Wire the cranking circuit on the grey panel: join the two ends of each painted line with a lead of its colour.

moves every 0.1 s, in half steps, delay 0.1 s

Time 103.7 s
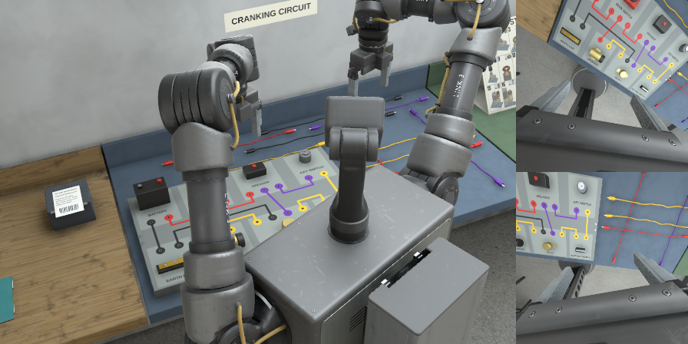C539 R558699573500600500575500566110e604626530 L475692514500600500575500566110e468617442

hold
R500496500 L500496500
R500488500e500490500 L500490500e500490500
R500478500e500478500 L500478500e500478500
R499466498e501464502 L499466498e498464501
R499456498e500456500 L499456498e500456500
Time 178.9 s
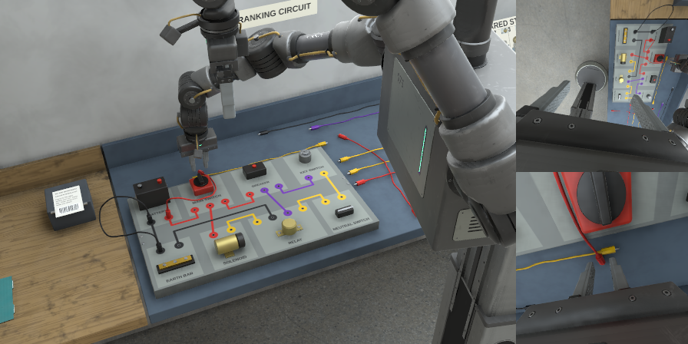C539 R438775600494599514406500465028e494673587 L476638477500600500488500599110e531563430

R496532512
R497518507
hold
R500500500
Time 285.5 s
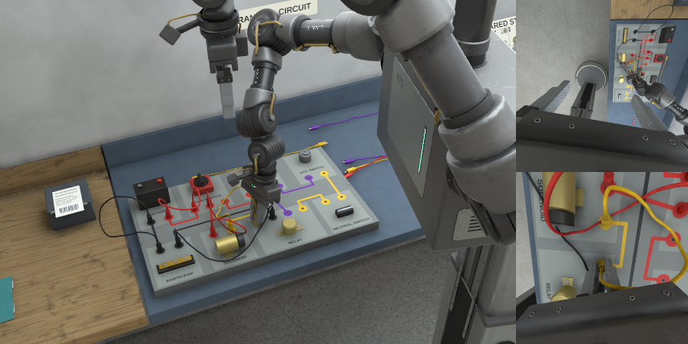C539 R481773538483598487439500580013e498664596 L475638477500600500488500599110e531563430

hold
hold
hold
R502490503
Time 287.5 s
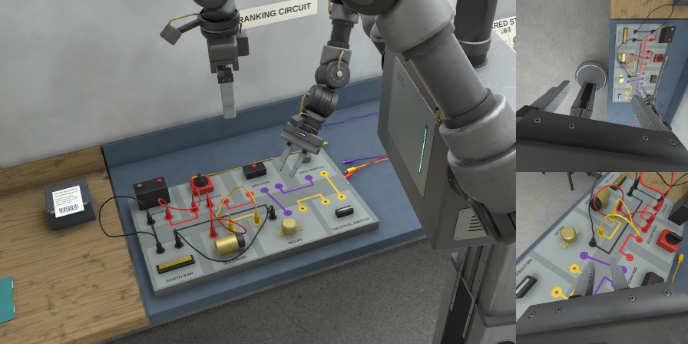C539 R504752563448570450416467542028e551650626 L476638477500600500488500599110e531563430

R537506533509480552500e494552492
R538508534516480555500e500562490
R541508535523478557500
R542508532529478556500
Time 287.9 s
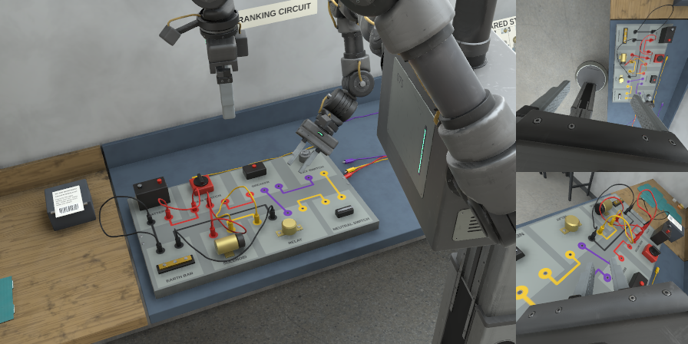C539 R510754569436555446425441530028e550656625 L475638477500600500488500599110e531563430

R543508531535476558500e520566486
R543508534542474556500e536556489
R546508534549470553500e544540494
R547508536555468552500e545528495
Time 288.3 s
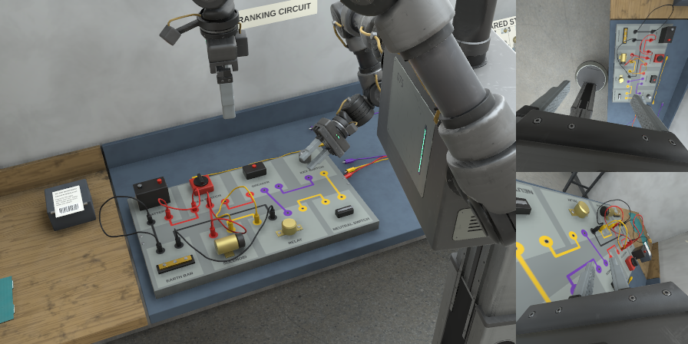C539 R518755576427541446449414503028e554668623 L475638477500600500488500599110e531563430

R547508533560464551500e545514498
R547510533563460549500e542504500
R549510532565458545500e537492504
R549510532568454543500e529480507
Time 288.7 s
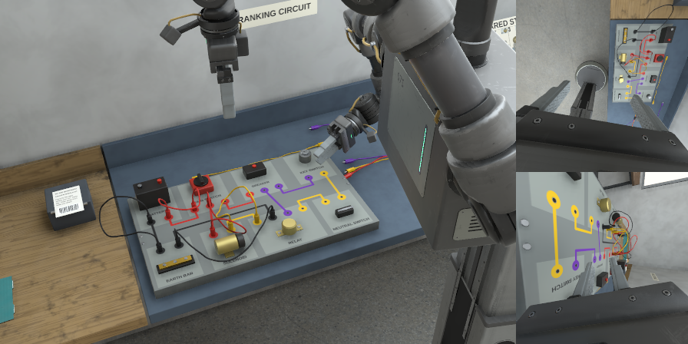C539 R527757582427538443485410460028e562671622 L476638477500600500488500599110e531563430

R548508530571452539500e517470510
R548510530567450534500
R549512529568448531500
R552514530565446530500
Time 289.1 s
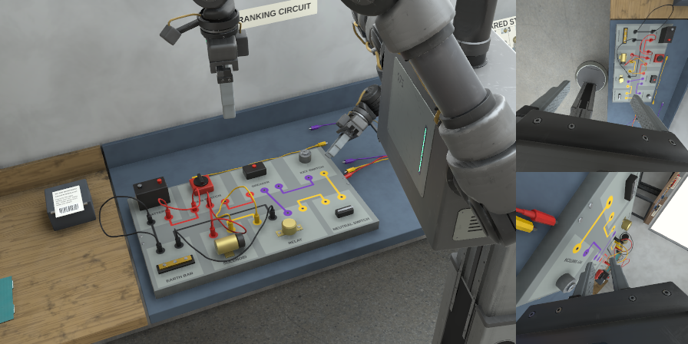C539 R538759589436548440528442424028e565665624 L476638477500600500488500599110e531563430

R555518530563444532500
R558526528558446531500
R561538526552448530500
R550546516540460523500
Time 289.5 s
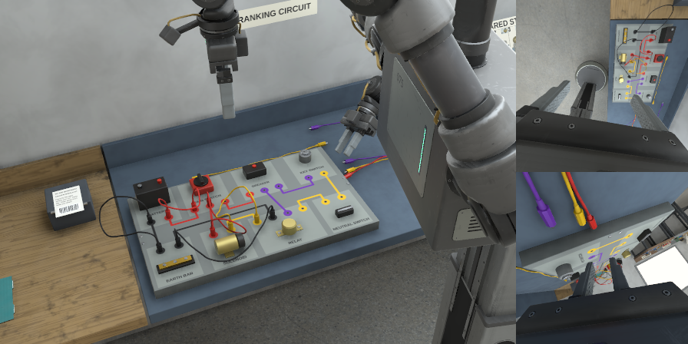C539 R548763595446560441564483425028e565664625 L475638477500600500488500599110e531563430

R531550506523476516500
R512542496510490508500
R504528495
R501512497
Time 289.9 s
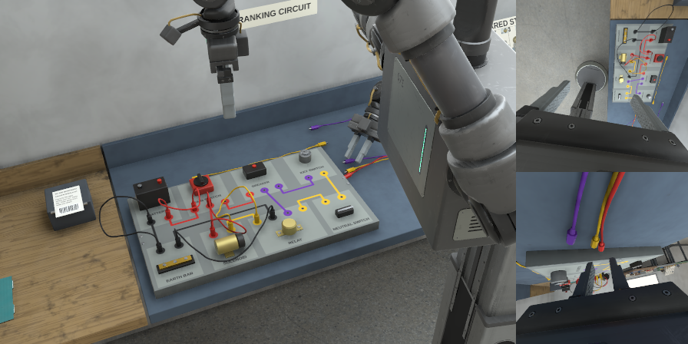C539 R554771596449563442575500434028e568669623 L476638477500600500488500599110e531563430

hold
R499500498
hold
hold
R494510492
